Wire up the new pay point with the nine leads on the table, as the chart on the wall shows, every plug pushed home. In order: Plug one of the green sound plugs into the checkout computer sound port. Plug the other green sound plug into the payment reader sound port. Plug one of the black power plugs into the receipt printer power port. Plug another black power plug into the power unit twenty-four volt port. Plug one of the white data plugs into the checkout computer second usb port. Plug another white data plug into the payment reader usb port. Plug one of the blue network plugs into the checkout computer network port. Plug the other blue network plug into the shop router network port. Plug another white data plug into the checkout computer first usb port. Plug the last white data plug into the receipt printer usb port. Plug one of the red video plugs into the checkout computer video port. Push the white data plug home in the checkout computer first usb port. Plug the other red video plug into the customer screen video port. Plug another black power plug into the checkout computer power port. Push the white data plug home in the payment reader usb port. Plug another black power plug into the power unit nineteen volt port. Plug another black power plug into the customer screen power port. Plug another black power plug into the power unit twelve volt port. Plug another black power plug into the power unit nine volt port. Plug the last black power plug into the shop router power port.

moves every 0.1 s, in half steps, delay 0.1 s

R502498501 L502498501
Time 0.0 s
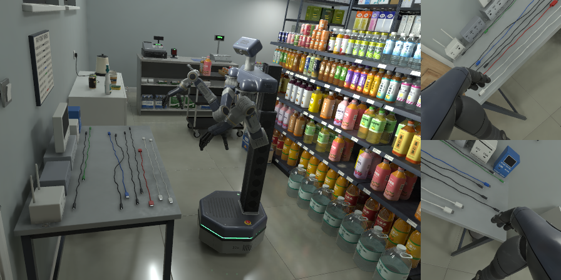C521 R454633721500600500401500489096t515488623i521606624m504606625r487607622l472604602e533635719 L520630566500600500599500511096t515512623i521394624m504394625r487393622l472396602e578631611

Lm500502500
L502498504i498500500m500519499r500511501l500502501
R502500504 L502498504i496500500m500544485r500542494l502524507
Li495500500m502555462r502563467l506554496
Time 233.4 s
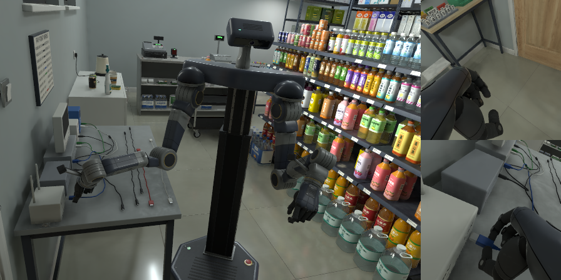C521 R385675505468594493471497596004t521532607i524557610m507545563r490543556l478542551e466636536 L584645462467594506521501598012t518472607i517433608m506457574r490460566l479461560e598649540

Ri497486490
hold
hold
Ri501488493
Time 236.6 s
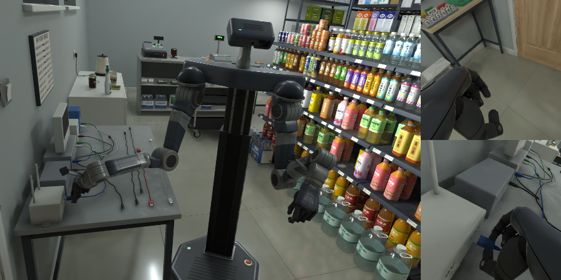C521 R382676505464593491459493591004t519532607i519557610m507545563r490543556l478542551e467638540 L584645462466594506521501598012t518472607i517433608m506457574r490460566l479461560e598649540

Rt501517489i504480486
Rt501519488i504479484
Rt502520488i505478484
hold
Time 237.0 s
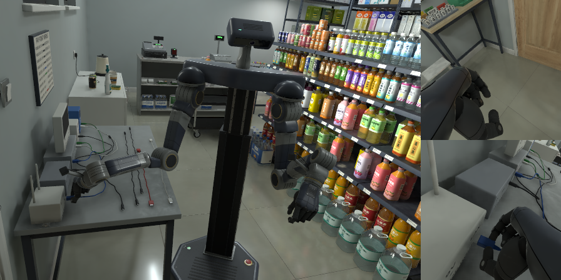C521 R382676505464593491459493591003t519532607i518557610m507545563r490543556l478542551e467638540 L584645462467594507521501598012t518472607i517433608m506457574r490460566l479461560e598649540

hold
R495498496t502523485i506476481
R494496495t502525483i506475479
R490496493
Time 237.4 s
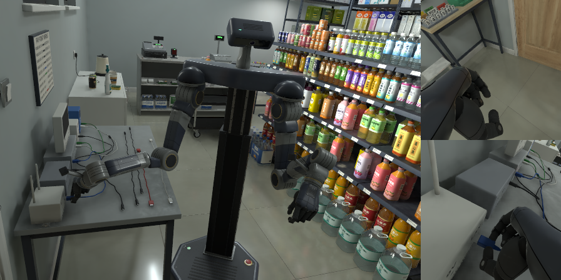C521 R382675505464593491459493591003t519533607i518557609m507545563r490543556l478542551e467638539 L584645462467594506521501598012t518472607i517433608m506457574r490460566l479461560e598649540

R492498494
R490496493
R489496492
R487496491
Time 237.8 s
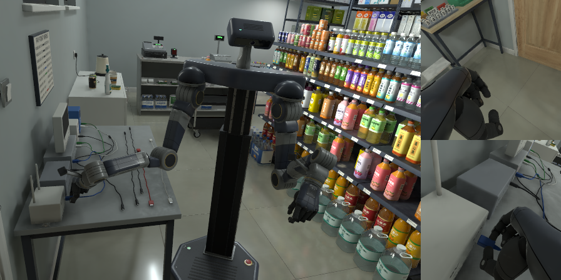C521 R381675504464593491459493591003t519533607i518557610m507545563r490543556l478542551e466637538 L585645462466594506521501598012t518472607i517433608m506457574r490460566l479461560e598649540

R484496491
R483496490
R484498491
R486496492
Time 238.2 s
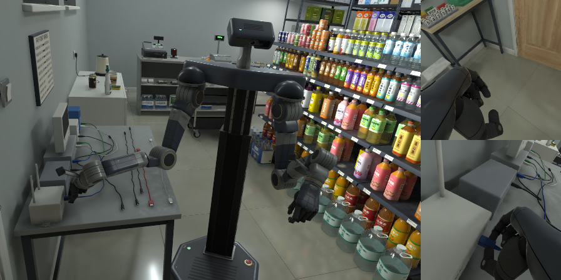C521 R380675504464593492459493591003t518533607i518557610m507545563r490543556l478542551e465636538 L584645462466594506521501598012t518472607i517433608m506457574r490460566l479461560e598649540

R484496491
hold
R483496493
hold
hold
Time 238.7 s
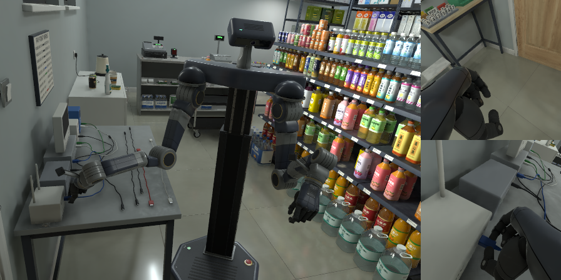C521 R380675504464593492459493591003t518533607i518558610m507545563r490543556l478542551e465636537 L585645462466594506521501598012t518472607i517433608m506457574r490460566l479461560e598649540

R492496497
R502498501
R505498504
R508498503
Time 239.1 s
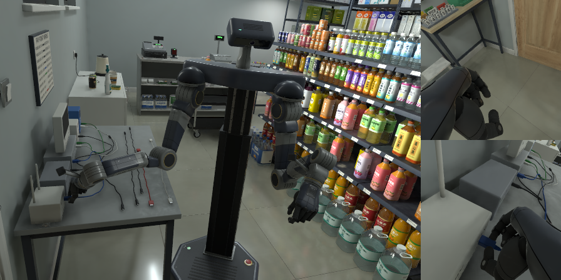C521 R380675504464593491459493591003t518533607i518557610m507545563r490543556l478542551e466637538 L584645462467594507521501598012t518472607i517433608m506457574r490460566l479461560e598649540

hold
hold
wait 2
R498498499
R492498497t501520487i505478485
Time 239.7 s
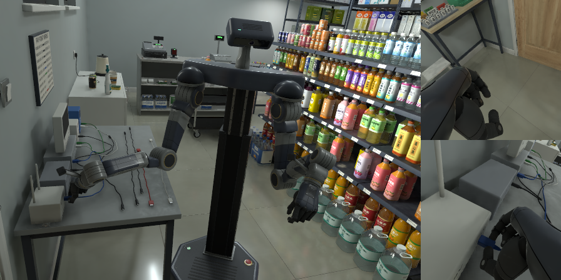C521 R380675504464593491459493591003t519533607i518558610m507545563r490543556l478542551e466637538 L584645462467594506521501598012t518472607i517433608m506457574r490460566l479461560e598649540

Rt500507496i501492496
Rt500499500i500501500
R494498498t500498500i500502500
Rt501496500i500503499
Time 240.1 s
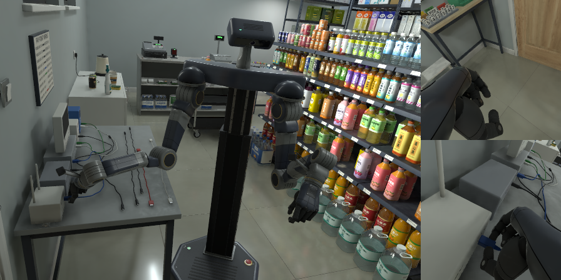C521 R380675503464593491459493591005t518532607i518559610m507545563r490543556l478542551e465636538 L584645462466594506521501598012t518472607i517433608m506457574r490460566l479461560e598649540

Rt501495501i500503499
Rt499494499i499509498m500499505r500498504l500499504
Rt499498499i499506499m500498507r500499504l500499503
Ri500503499m500498508r500498507l501498506
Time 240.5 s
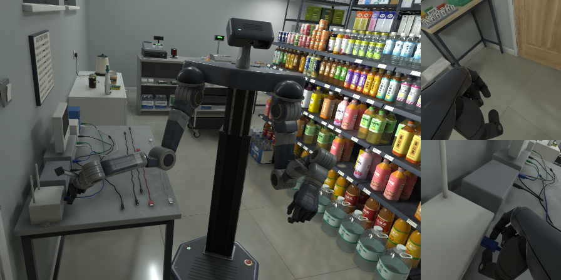C521 R379675503464593491459493591014t518526607i517566609m507544566r490542558l478541553e465636538 L584645462467594506521501598012t518472607i517433608m506457574r490460566l479461560e598649540

Rm500500506l500499503
R502498501t499501500r500500504l500500503
R505486504m499501502r500500502l500500502
R511472505r500500502
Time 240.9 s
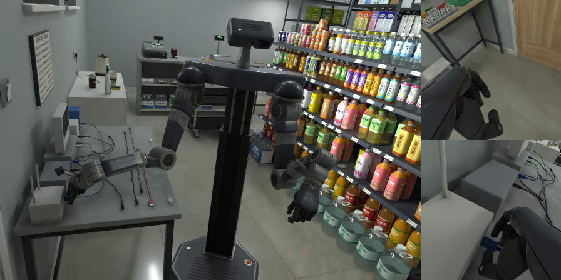C521 R379675503464593491459493591013t517527607i518567608m507543573r490541564l478540557e465636538 L584645462467594506521501598012t518472607i517433608m506457574r490460566l479461560e598649540

R517466507m500500501
R520466507r500500502l501500501
R515478506
hold
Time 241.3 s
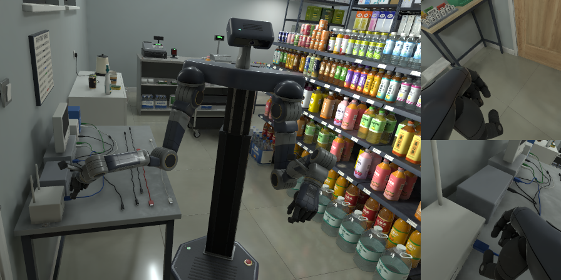C521 R383668504464593491459493591012t517528607i518567608m506544574r490541566l479539559e467638539 L584645462467594506521501598012t518472607i517433608m506457574r490460566l479461560e598649540

hold
hold
R518486506500496500500
R537476510500490500500
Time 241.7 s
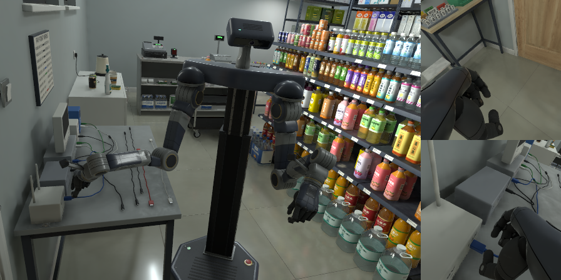C521 R384667505464593490458493590012t517528607i518567608m506544574r490541566l479540559e468638540 L584645462467594507521501598012t518472607i517433608m506457574r490460566l479461560e598649540

R544478507501482498500
R539482501501472498500
R534486497500466497500
R532488496498466499500
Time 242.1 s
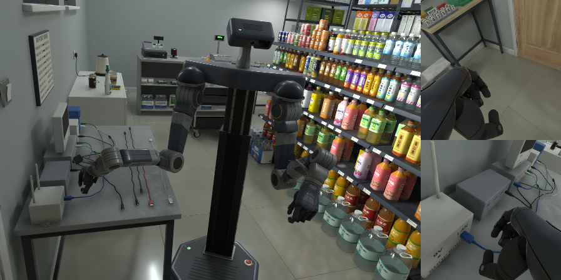C521 R393663505468593484441493580012t517528607i518567608m506544574r490541566l479540559e475644547 L584645462467594507521501598012t518472607i517433608m506457574r490460566l479461560e598649540

R531490495500464500500
R531490495501464498500
R532488496501464498500
R532488496500464500500
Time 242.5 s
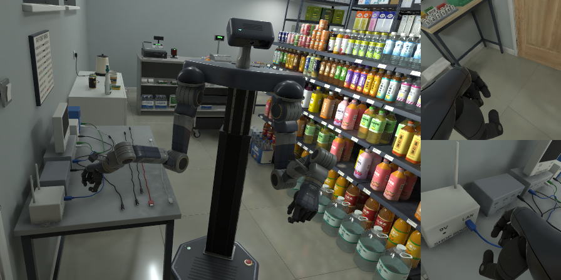C521 R400661503474594476421494561012t517528607i518567608m506544574r490541566l479540559e479647555 L584645462467594507521501598012t518472607i517433608m506457574r490460566l479461560e598649540

R532490496501464498500
R531490495501466498500
R531488495498466499500
R531488495500464497500
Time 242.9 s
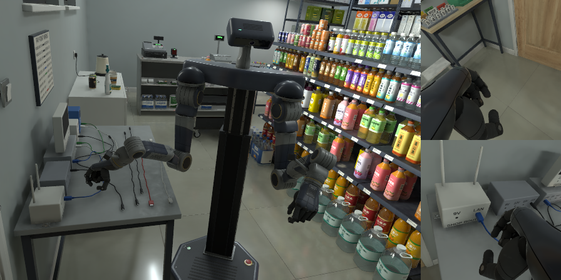C521 R407658501482594471408494538012t517528607i518567608m506544574r490541566l479540559e482649563 L584645462467594507521501598012t518472607i517433608m506457574r490460566l479461560e598649540

R531488495501464498500
R531488495500464500500
R531490495498464499500
R531490495500464497500
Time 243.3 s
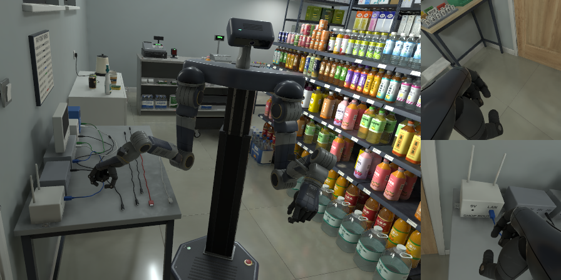C521 R415656500491594467401495511012t517528607i518567608m506544574r490541566l479540559e485650569 L584645462467594507521501598012t518472607i517433608m506457574r490460566l479461560e598649540

R531488495501464498500
R531488495501464498500
R531488495500464497500
R531488495500462497500
